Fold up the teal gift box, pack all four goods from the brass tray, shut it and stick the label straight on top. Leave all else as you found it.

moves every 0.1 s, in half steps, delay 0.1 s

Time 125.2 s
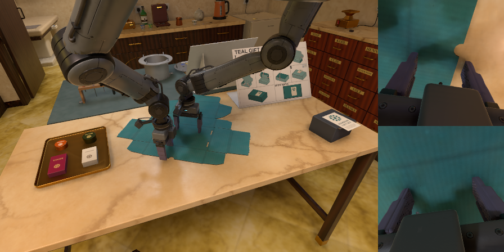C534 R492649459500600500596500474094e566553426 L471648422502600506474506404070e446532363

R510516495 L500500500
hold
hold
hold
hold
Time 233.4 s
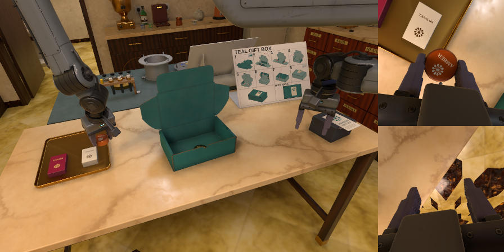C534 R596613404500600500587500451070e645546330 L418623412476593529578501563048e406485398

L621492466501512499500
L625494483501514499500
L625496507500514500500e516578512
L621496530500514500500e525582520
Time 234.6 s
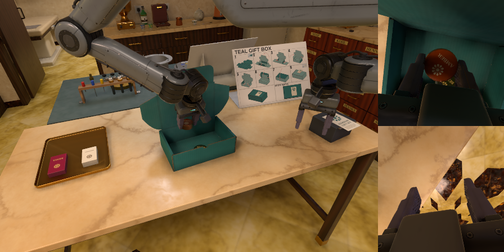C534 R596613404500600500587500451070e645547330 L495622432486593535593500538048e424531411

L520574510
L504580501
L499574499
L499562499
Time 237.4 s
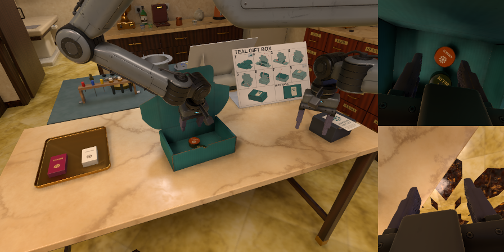C534 R596613404500600500587500451070e645547329 L493623431487593535593500536057e424532406

L391496436
L392496438
L390498437499500499500
L389498439497500500500
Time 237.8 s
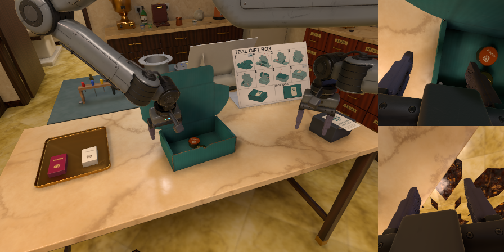C534 R596613404500600500587500451070e645547329 L469621416487593534593500536084e412513400

L386498447497500500500
L386500457
L381502469499502499500
L377502482497502500500
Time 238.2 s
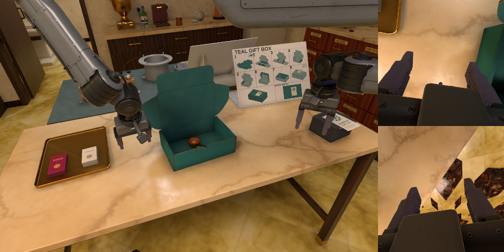C534 R596613404500600500587500451070e645547329 L444621404487594532593500536084e407496397

L375504493497500500500
L375506502496500499500
L376506505
L376504507
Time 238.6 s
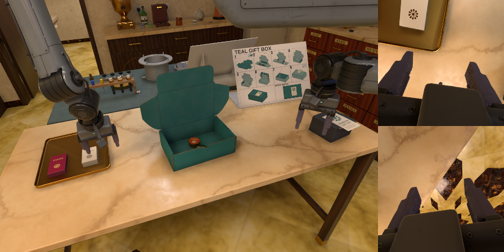C534 R596613404500600500587500451070e645547329 L416622402489595530594500535084e406485397

L376506505497500500500
L376506505
L379510507497500500500
L387524504
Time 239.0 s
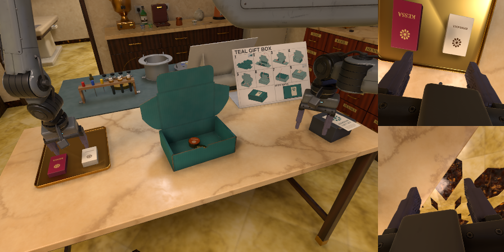C534 R596613404500600500587500451070e645547329 L388623403489595529594500535084e406484397

L411540504499500499500
L456556501
L489554501
L501530501
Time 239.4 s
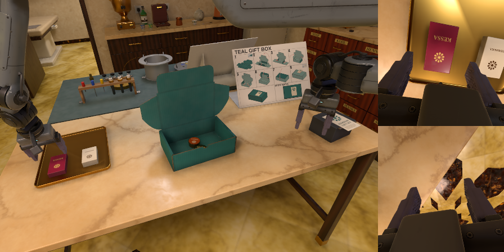C534 R596613404500600500587500451070e645547330 L369632403490596528594499535084e407497396

hold
L497498500
hold
L500512503499502501500
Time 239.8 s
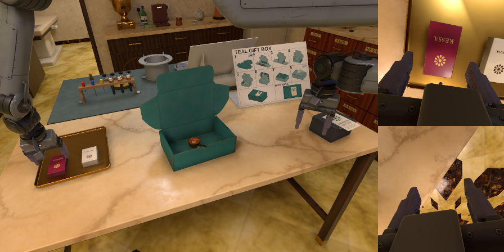C534 R596613404500600500587500451070e645547330 L369635404490596528594500535084e408501396

L498536511
L497554519e519560503
L498552517e522560506
L498536514
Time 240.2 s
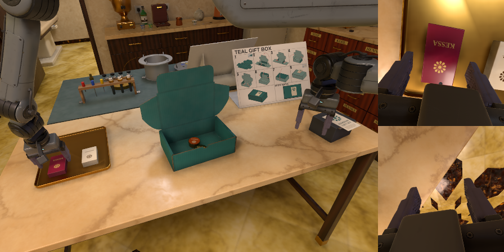C534 R596613404500600500587500451070e645547330 L368642405490596527594500534084e410509396

hold
L499502499
hold
L500500500500500500496
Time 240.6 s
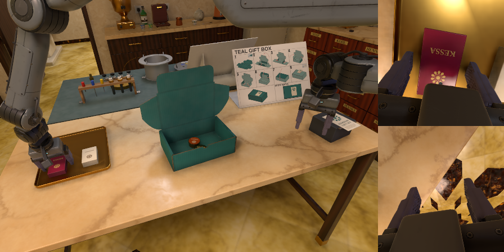C534 R596613404500600500587500451070e645547330 L368647407490596527594500534084e412514396

hold
hold
hold
L500500500500500500496
hold
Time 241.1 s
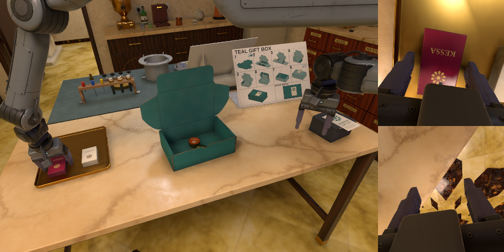C534 R596613404500600500587500451070e645547330 L368647407490596527594500534080e412514396

L500500500500500500496
hold
L500500500500500500496
hold
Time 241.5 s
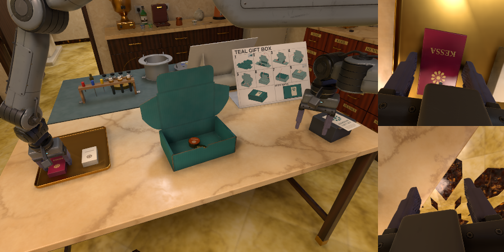C534 R596613404500600500587500451070e645547330 L368647407490596527594500534072e412514396

L500500500500500500496
hold
L500500500500500500496
hold
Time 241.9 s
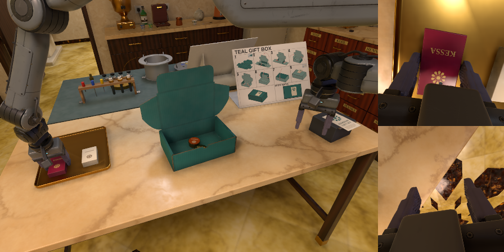C534 R596613404500600500587500451070e645547330 L368647407490596527594500534064e412514396

L500500500500500500496
hold
L500500500500500500496
hold
hold
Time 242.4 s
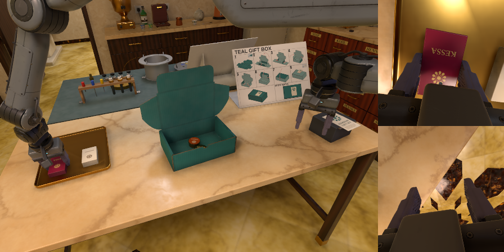C534 R596613404500600500587500451070e645547330 L368647407490596527594500534057e412514396

hold
L500468500
L504434498
L523412499
L554412497
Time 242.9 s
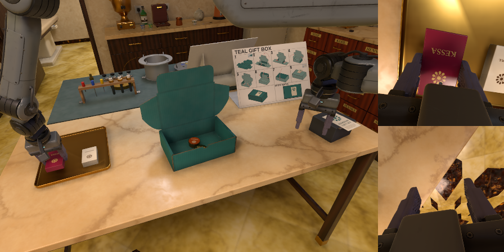C534 R596613404500600500587500451070e645547329 L369637407489596527594501534057e409506397

L587440492
L614472489
L625488488
L625488488
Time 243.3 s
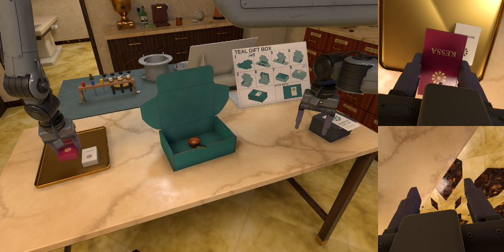C534 R596613404500600500587500451070e645547330 L390626405489596527594501534057e406486397

L623488488
L624490487
L624490490
L624488493500498500500
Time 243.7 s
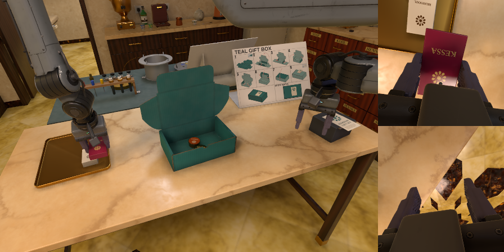C534 R596613404500600500587500451070e645547330 L418623403489596527594501534057e406484397

L623490500
L622492507
L622494520
L618496533501498499500
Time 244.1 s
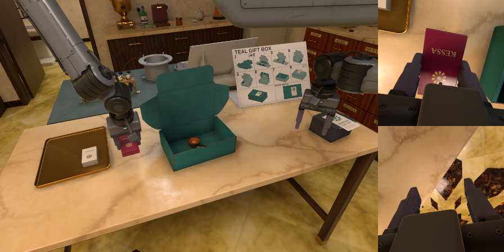C534 R596613404500600500587500451070e645547330 L445621404489596527594501535057e406492398

L616500544
L613500550e524578524
L614500553
L606506552
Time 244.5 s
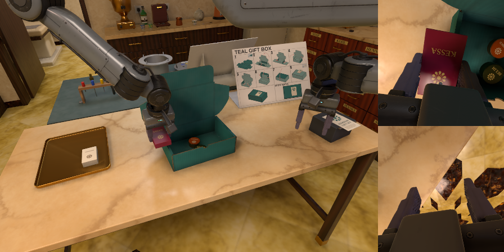C534 R596613404500600500587500451070e645547330 L471621414489596528593500536057e410508401

L577534534
L544562520
L517576507
L504578501
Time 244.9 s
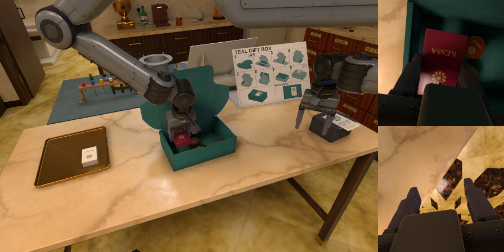C534 R596613404500600500587500451070e645547330 L485630421489595528593500536057e418524405

L499570499
L499558499e521528503
L499544499
L500528500
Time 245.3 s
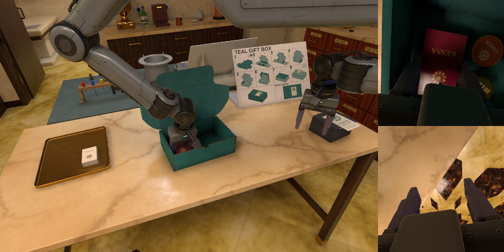C534 R596613404500600500587500451070e645547330 L485645421489595528593500536057e424533405

L500514497
hold
hold
L500500500
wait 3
